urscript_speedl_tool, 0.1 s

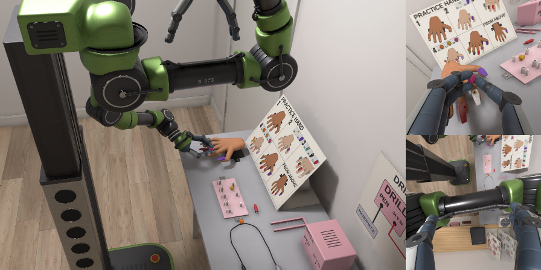R 13 393 806, 0 100 0, 98 0 22, 126, tips 0 -75 146, 12 74 147, -12 74 147. L 63 1147 1255, 95 32 -2, -16 42 -89, 4, tips 0 12 146, 12 -11 147, -12 -7 146. Base. Camera 2021, 2 65 76, 100 -3 0

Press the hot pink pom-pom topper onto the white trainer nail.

speedl(in_tool([0.000, 0.000, 0.000, 0.00, 0.00, 0.00]), a=5) # right
rq_move(0) # right
set_thumb([0.000, 0.000, 0.000]) # right
set_index([0.000, 0.000, 0.000]) # right
set_middle([0.000, 0.000, 0.000]) # right
speedl(in_tool([0.000, -0.007, -0.001, 0.00, 0.00, 0.00]), a=5) # left
rq_move(255) # left
set_thumb([0.000, -0.011, -0.011]) # left
set_index([0.000, 0.018, -0.018]) # left
set_middle([0.000, 0.000, 0.000]) # left
set_base([0.000, 0.000, 0.00])
